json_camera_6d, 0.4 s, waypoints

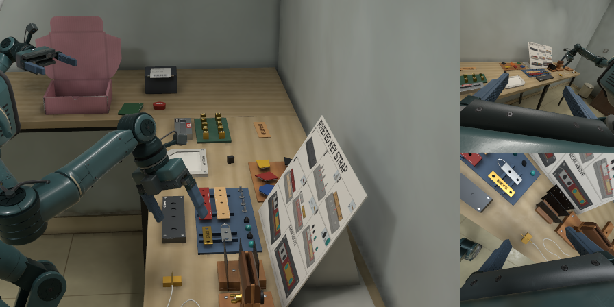R -106 127 1468, 39 85 36, 81 -12 -58, 110. L -508 -257 2047, 80 31 -51, -59 30 -75, 110. Base. Camera 882, 1 -91 -41
{"right": {"position": [-0.106, 0.127, 1.468], "rotation": [0.447, -0.517, 0.730, 0.806, -0.123, -0.580], "gripper": 0.110}, "left": {"position": [-0.508, -0.257, 2.047], "rotation": [0.082, -0.901, -0.426, -0.589, 0.301, -0.750], "gripper": 0.110}, "base": [0.000, 0.000, 0.000]}

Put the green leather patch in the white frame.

{"right": {"position": [-0.105, 0.127, 1.468], "rotation": [0.445, -0.517, 0.731, 0.807, -0.123, -0.578], "gripper": 0.110}, "left": {"position": [-0.508, -0.257, 2.048], "rotation": [0.083, -0.901, -0.425, -0.589, 0.300, -0.750], "gripper": 0.110}, "base": [0.087, 0.002, 0.216]}
